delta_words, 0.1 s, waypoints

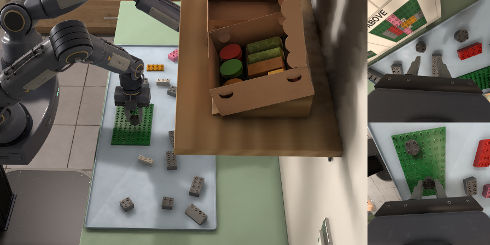R -170 1391 1348, 0 100 0, 100 0 -7, 30. L 40 1383 1507, 0 100 0, -57 0 -82, 43. Base. Camera 1449, 0 72 69, 100 1 0

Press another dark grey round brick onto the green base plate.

R left 27 down 12 away 20 ccw 1 close 29 L right 34 down 8 away 10 cw 5 B500500500
